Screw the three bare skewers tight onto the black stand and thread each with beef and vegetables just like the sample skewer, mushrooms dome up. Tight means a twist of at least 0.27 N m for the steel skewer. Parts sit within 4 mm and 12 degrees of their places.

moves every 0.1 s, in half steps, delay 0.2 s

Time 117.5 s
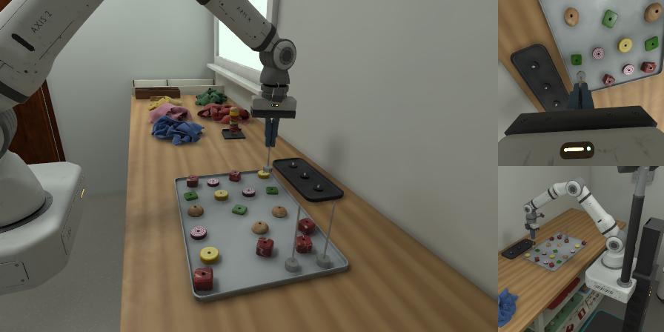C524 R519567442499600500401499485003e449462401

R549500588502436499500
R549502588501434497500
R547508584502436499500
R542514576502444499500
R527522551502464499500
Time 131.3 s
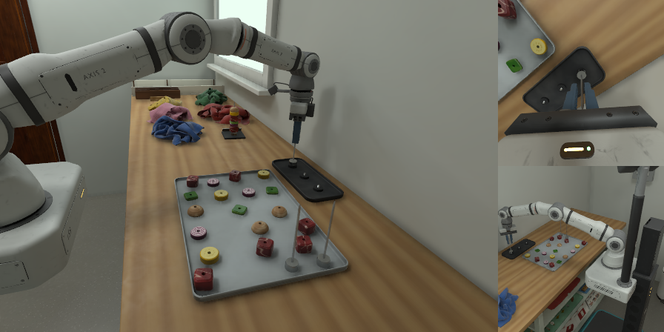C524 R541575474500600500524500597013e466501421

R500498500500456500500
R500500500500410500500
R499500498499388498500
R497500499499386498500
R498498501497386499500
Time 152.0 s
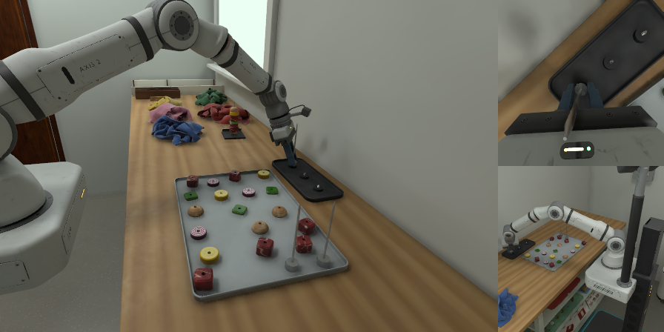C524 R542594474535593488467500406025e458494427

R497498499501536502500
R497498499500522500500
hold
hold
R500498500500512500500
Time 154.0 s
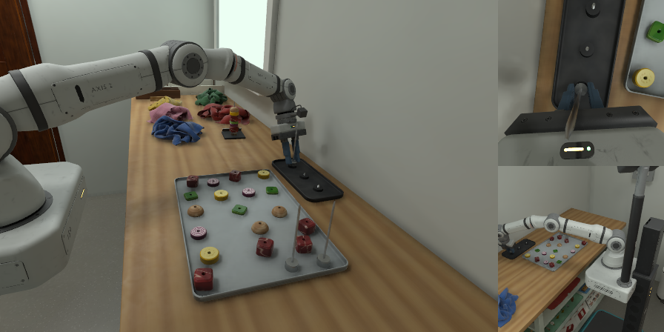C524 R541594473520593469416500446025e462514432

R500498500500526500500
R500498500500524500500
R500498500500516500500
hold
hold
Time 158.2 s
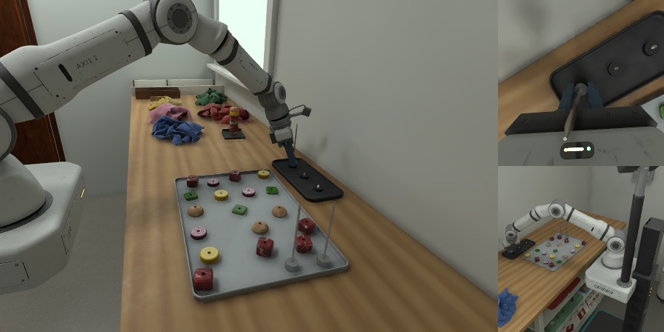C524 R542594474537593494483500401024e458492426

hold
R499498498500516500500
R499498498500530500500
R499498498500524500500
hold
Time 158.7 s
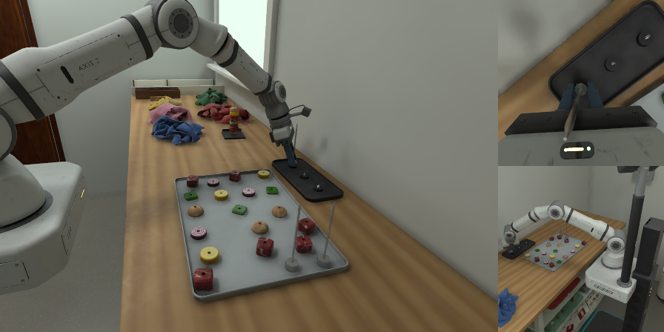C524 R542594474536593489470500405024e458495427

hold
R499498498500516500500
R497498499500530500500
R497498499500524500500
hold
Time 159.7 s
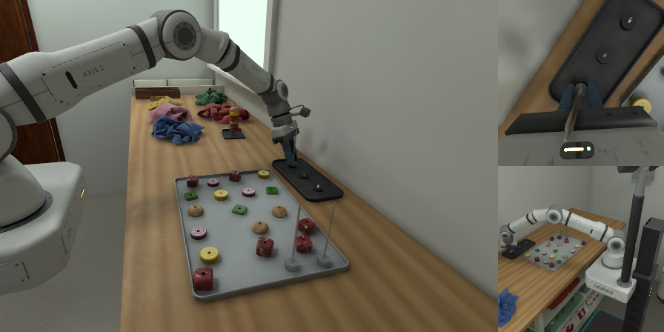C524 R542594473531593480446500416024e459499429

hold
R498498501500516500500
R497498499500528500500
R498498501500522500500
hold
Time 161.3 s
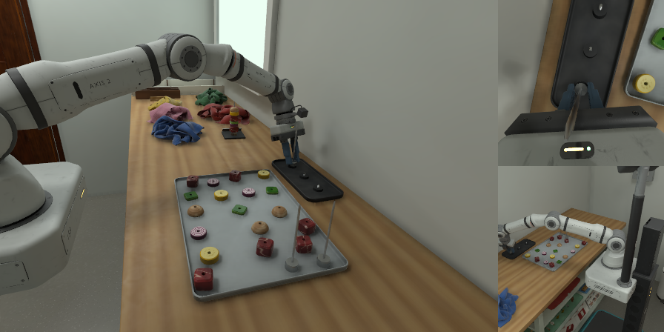C524 R541594473523593470420500439024e462512432

hold
hold
R501498502500516500500
R500498500500528500500
R500498500500522500500
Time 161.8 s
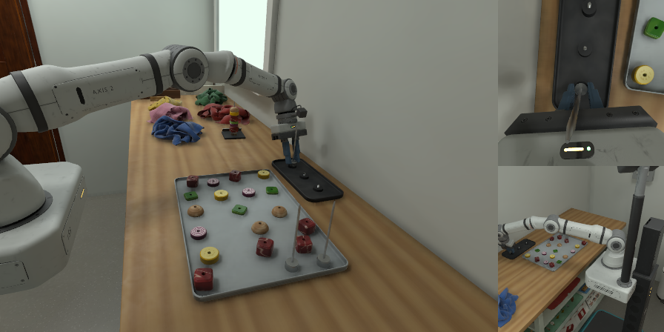C524 R541594473518593468413500451024e463519433

hold
R501498502500502500500
hold
hold
R500500500
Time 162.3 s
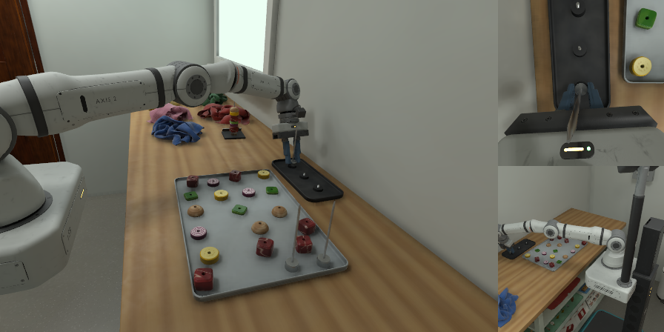C524 R541594473513593465407499463024e464527433

hold
hold
hold
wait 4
R500500500500500500518
hold
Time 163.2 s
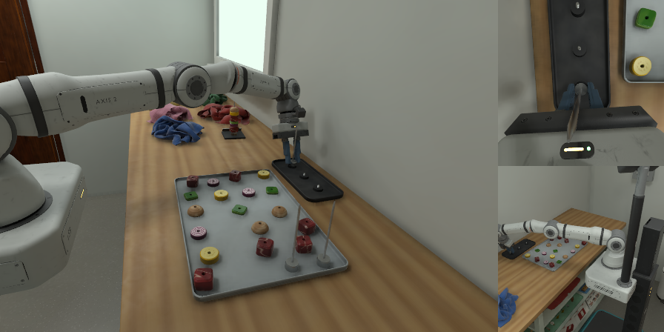C524 R541594473513593465407499463024e464526433

hold
hold
hold
hold
R500498500500482500500
R501498502502462499500
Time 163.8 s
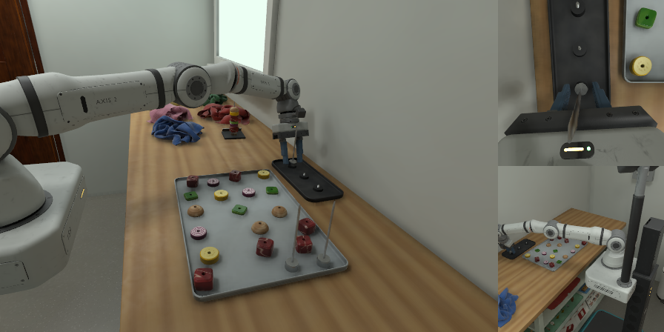C524 R541594473513593465407499463042e464527433

R501494502502436499500
R500498500500418500500
R500498500499410498500
R500498500501408497500
R501498502502410499500
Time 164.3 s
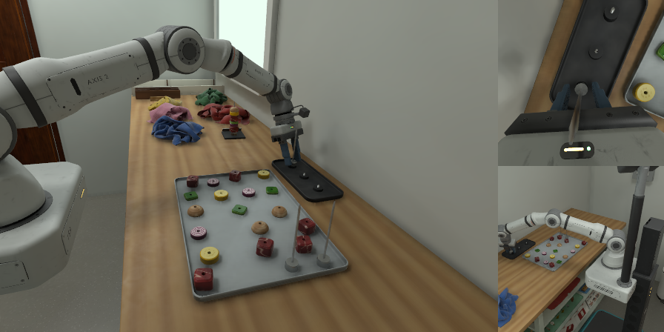C524 R542594473530593478443500418042e460502430

R500498500500416500500
R500498500500436500500
R498498501500458500460
R500500500500478500460
R501500502500492500460
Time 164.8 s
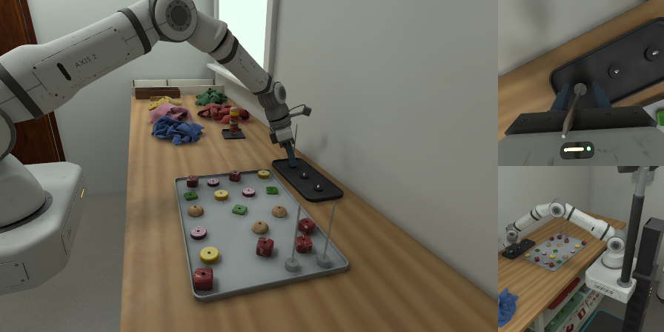C524 R541594473537593501503500400042e458489423

R500500500500500500467
hold
hold
R499500498500504500500
R499500498500516500500
R499500498500528500500
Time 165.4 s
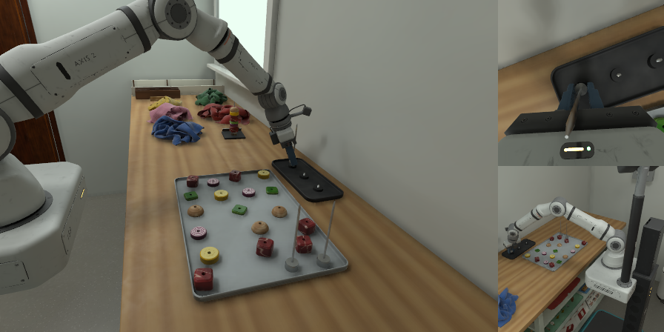C524 R542594474537593503507500400025e458489423

R499500498500522500500
hold
R499500498500502500500
hold
hold
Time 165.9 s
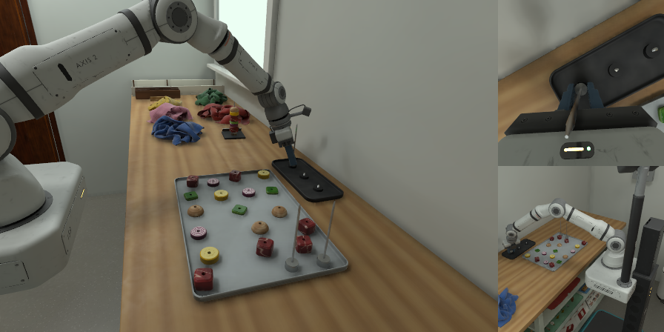C524 R542594474537593498493500400025e458491425

R499500498500516500500
R499500498500528500500
R499500498500524500500
hold
hold
hold
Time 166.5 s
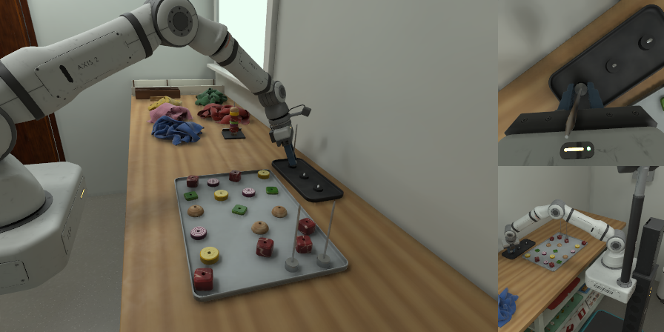C524 R542594474537593492479500402025e458493426

R499500498500516500500
R499500498501528502500
R499500498500524500500
R499500498500510500500
hold
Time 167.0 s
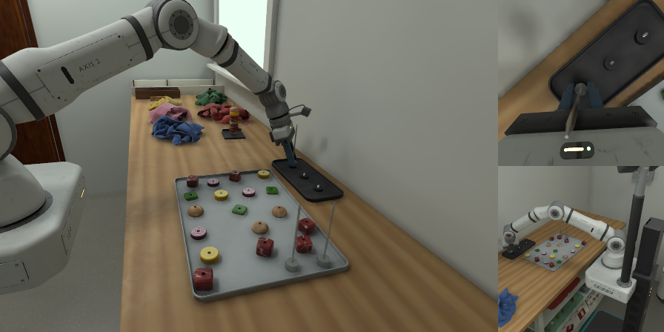C524 R542594474535593488468500405025e458495427

hold
R499500498500516500500
R499500498500530500500
R499500498500524500500
hold
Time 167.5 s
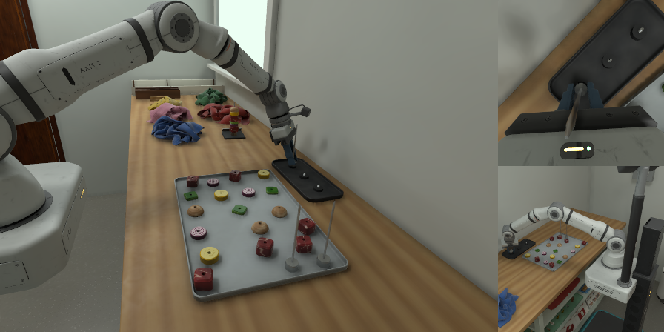C524 R542594474535593486463500407025e458496428

hold
R500500500500518500500
R499500498501532502500
R500500500500526500500
hold
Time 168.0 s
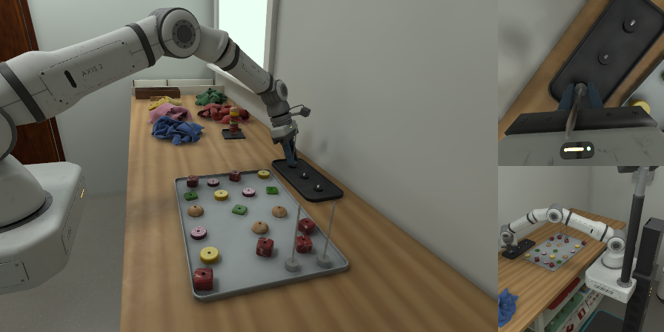C524 R542594473533593481450500413025e459499429

hold
R498500501502502499517
hold
hold
hold
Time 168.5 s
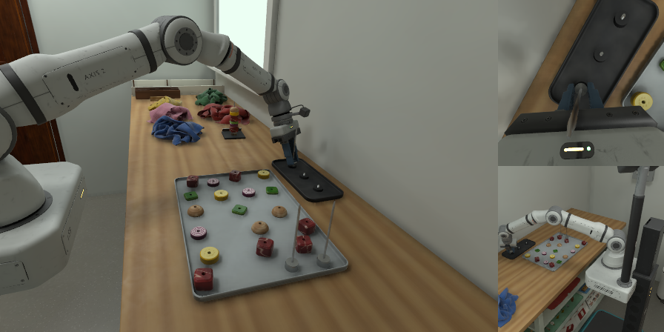C524 R542594473530593478442500419026e459502430

hold
hold
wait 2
R483492511
R463482526499500503500
R437468541
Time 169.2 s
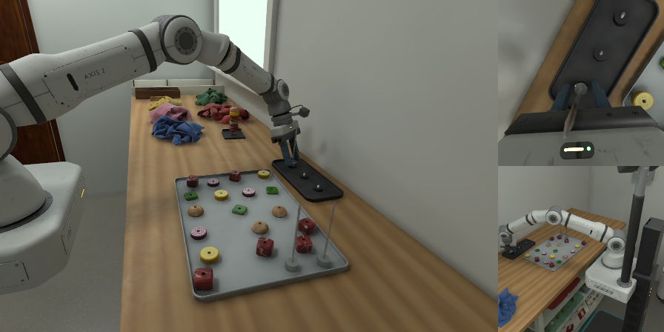C524 R541594474530593478441500419042e459501430

R424462537501500502488
R447458487503500503500
R481458428505500507500
R508460393506500510500
R513462389506500510500
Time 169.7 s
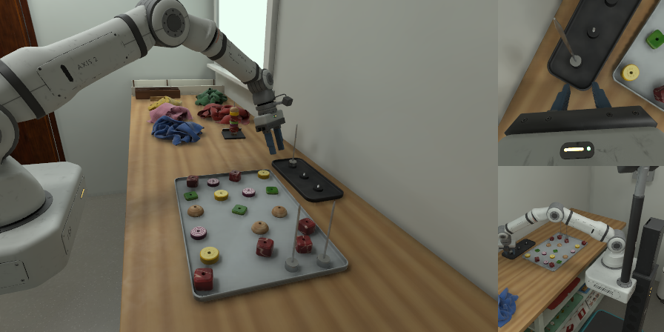C524 R528585477529594479441500419035e452486428

R514464391506500509500
R514464391506500509500
R513464389506500509500
R514462391506500509500
R514462391506500509500
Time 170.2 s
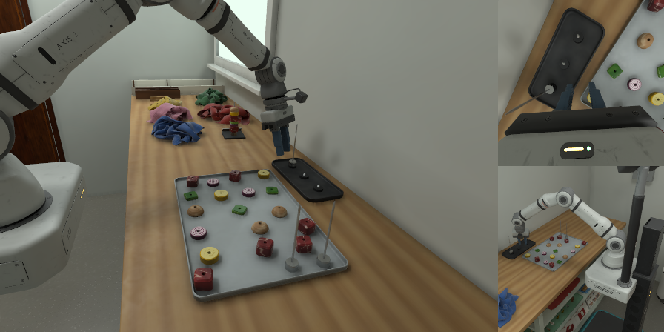C524 R531576448521597485441500419030e452470410

R514464391506500509500
R514464391504500509500
R512464391504502509500
R514464391506502509500
R514464391506500509500
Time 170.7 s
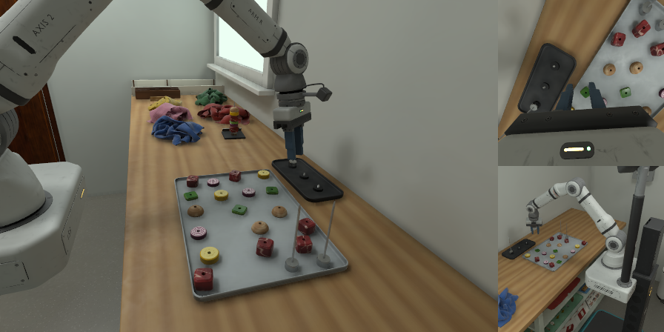C524 R534566420514599490441500419030e452461392

R514466391505500507500
R513470389505500507500
R512480387506500509500
R514490386504500509500
R514502391504500509500
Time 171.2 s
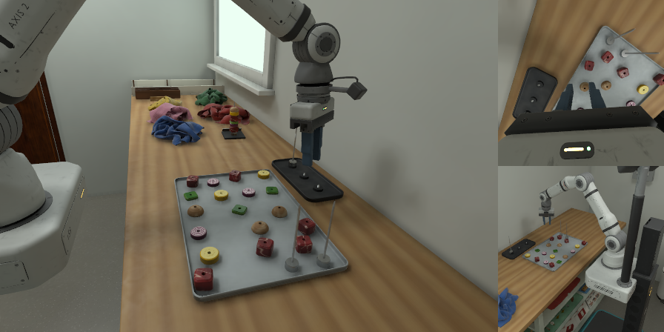C524 R537558394508600495441501419030e451458380

R513508400506500509500
R510510423
R507506448502500504500
R501502476
R501500491
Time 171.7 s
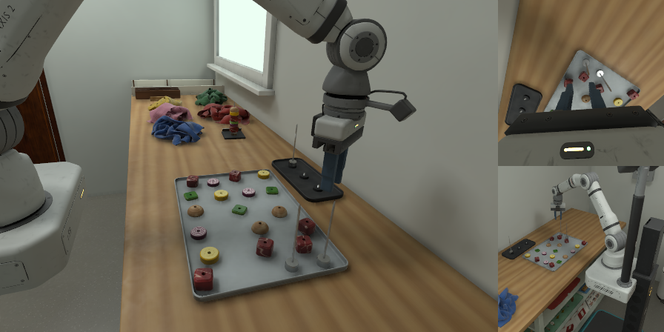C524 R540559367500600501441500419030e456461366

hold
hold
hold
hold
R503512497
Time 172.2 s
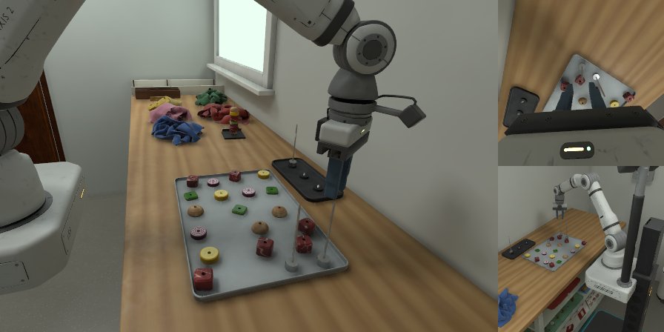C524 R541559365499600500441500419030e456461366

R505528491
R505550491
R503562497
R502568499
R500564500
R500550500
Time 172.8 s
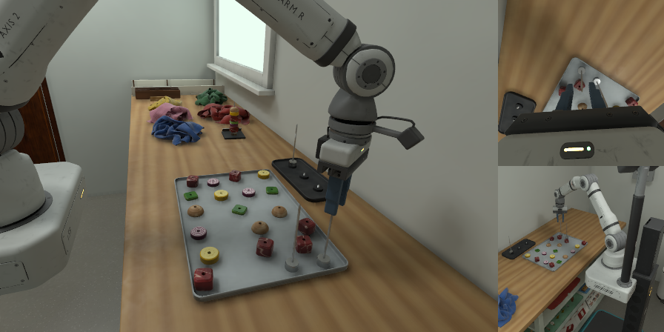C524 R542570363499600500441500419030e462466365

R500532500
R500516500
hold
hold
R500498500500500500470
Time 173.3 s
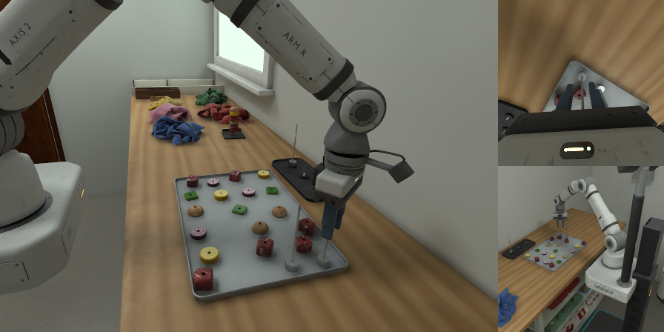C524 R542580363499600500441500419030e465469365

hold
hold
hold
hold
hold
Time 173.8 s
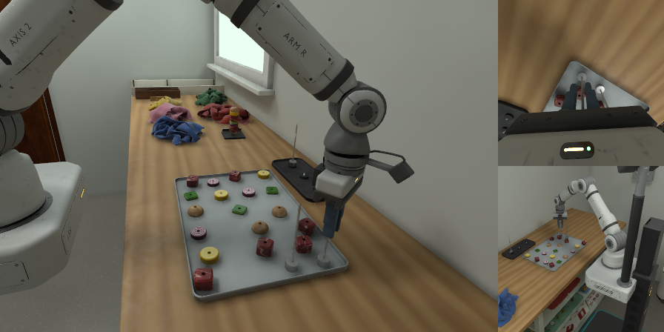C524 R542579363499600500441500419007e465469365

hold
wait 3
R498476501
R502452504
R518436523
R534442547500498500500
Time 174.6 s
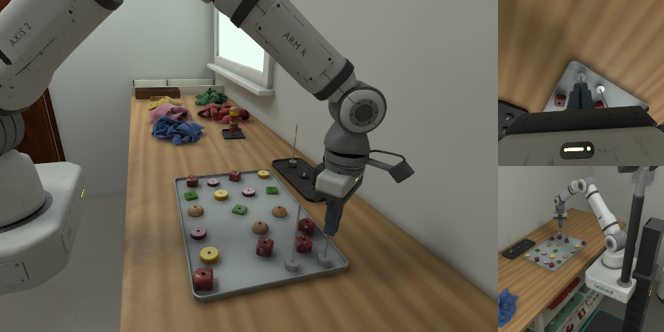C524 R542578363499600500441500419003e464468365

R542464578
R538486599500496500500
R526498612500496500500
R515500617500496500500
R503500618
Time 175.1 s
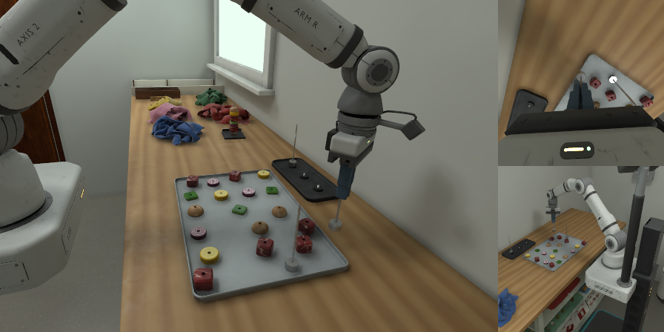C524 R549567378499600500442499418003e465470372

R494500619502496499500
R492500618502496499500
R492500618500496500500
R492502618500496500500
R493502620
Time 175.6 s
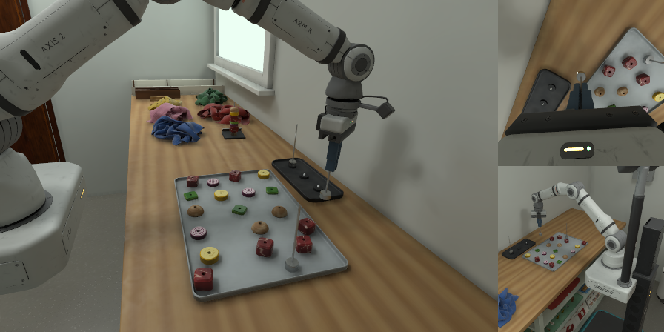C524 R550567412499600500445499416003e467476390

R492500618502496499500
R494500617
R494504613500496500500
R494512602500496500500
R494522569
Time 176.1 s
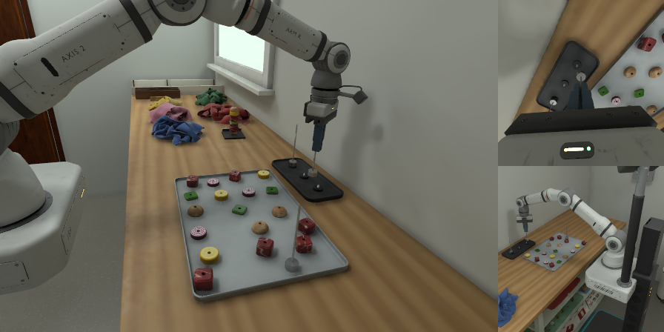C524 R549567439499600500448499415003e467484403

R496528534
R499520509
R501506502
hold
hold
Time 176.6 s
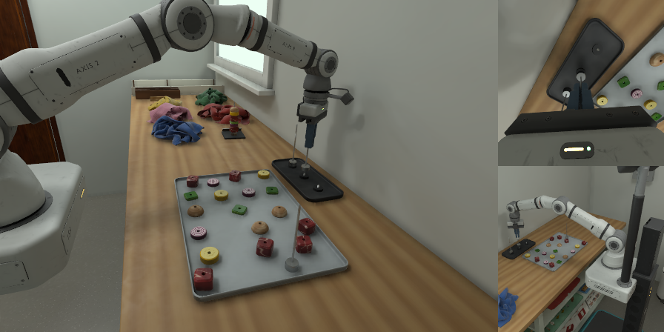C524 R548572455499600500449499414003e469494411

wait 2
R497504499
R497508499
R498510501
R498510501
R498508501
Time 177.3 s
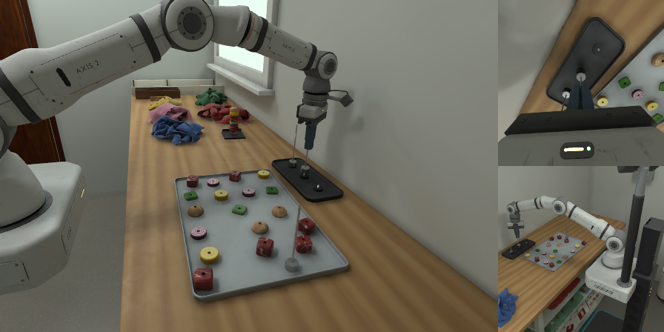C524 R548574455499600500449499414003e469494411

R500506500
R500506500
hold
R497504499
R497504499
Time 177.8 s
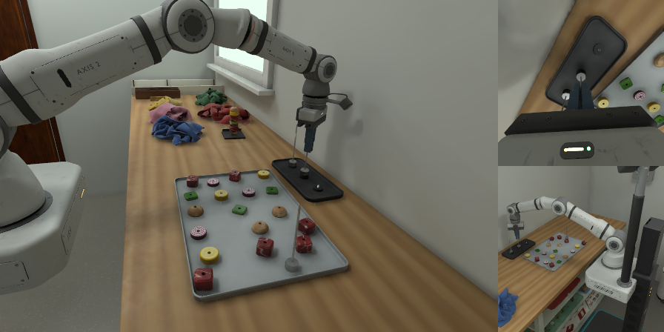C524 R548576455499600500449499414003e469494412

R500498500
R498498501
hold
hold
hold
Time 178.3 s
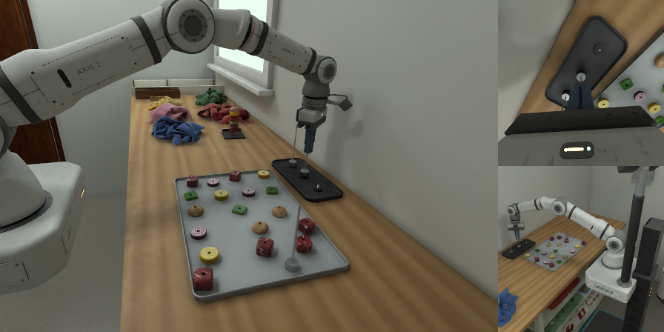C524 R548576455499600500449500414003e469494412

hold
R498498501500506500500
R497498499500542500500
R496498500500582500500
R496498500500604500500
R496498502500610500500
R494498502500610500500
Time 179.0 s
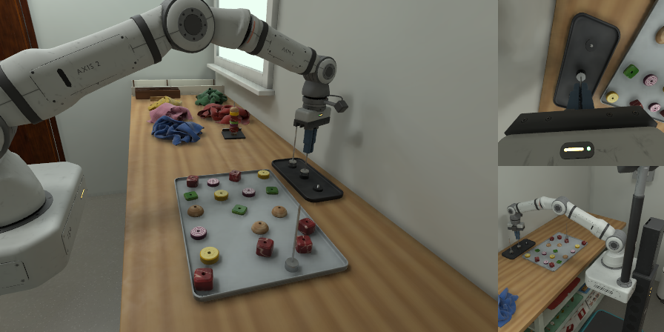C524 R548576455500600500415500447003e469494411

R495498504500610500500
R495498504500610500500
R496498506500610500500
R498498505500608500500
R499498507500608500500
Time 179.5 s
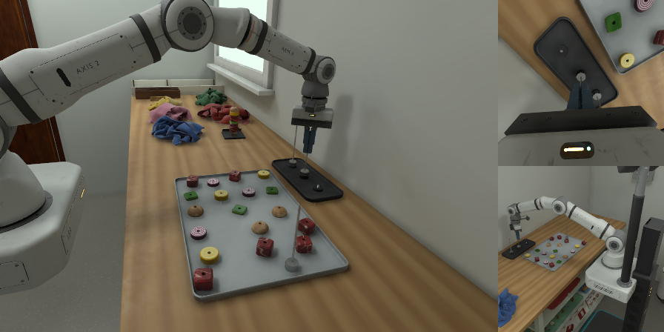C524 R547576455499600500409500540003e469494412

R499498507500610500500
R499498507500610500500
R501498508500610500500
R501498508500608500500
R503498507500608500500
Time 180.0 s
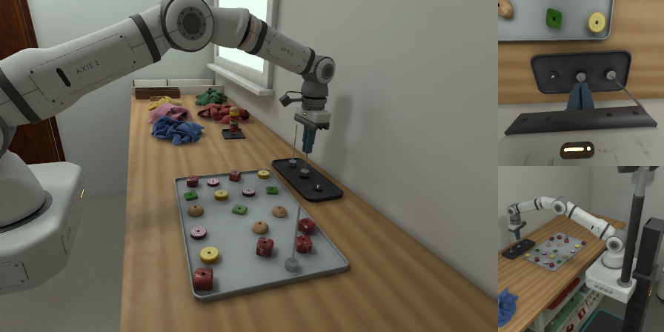C524 R547576455499600500482500598003e469494412

R503498507500610500500
R505498507499610498500
R504498505499610498500
R506498504500610500500
R506498504499602498510
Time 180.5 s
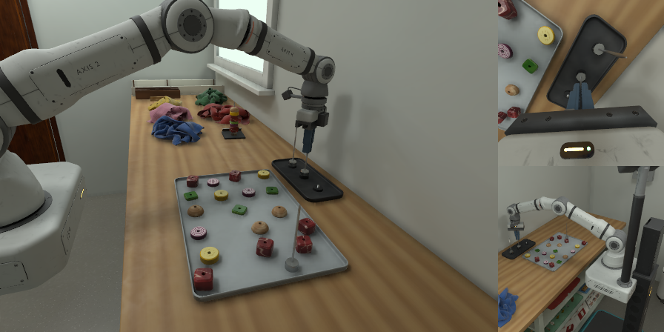C524 R547576455499600500564501577003e469494412

R505498502499566498500
hold
hold
R500500500500494500500
R500498500500458500500
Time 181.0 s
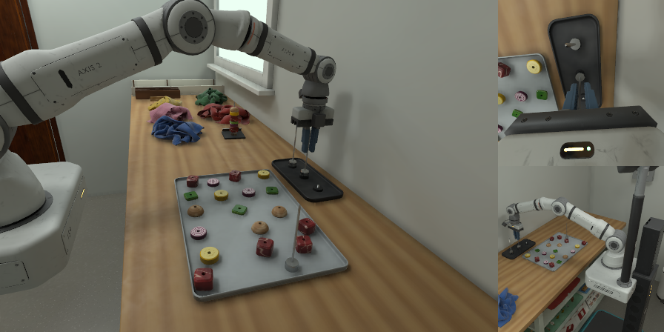C524 R548576456500600499596500529013e469495412

R500500500500418500500
R499498498500396500500
R497498499498392501500
R500498500498392501500
R500500500501392502500
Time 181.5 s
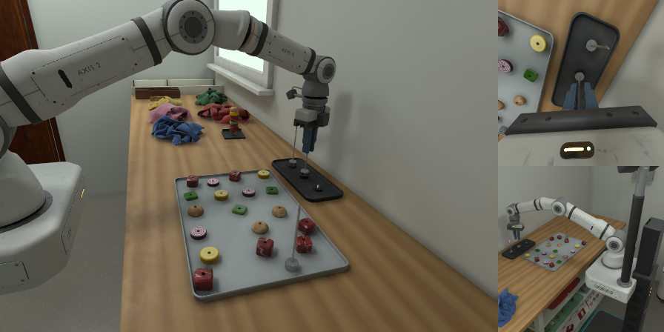C524 R548576456500600499564500577013e469495412

R499500498501392502500
R499500498500392500500
R498500501500392500500
R498500501500392500500
R499500498500392500500
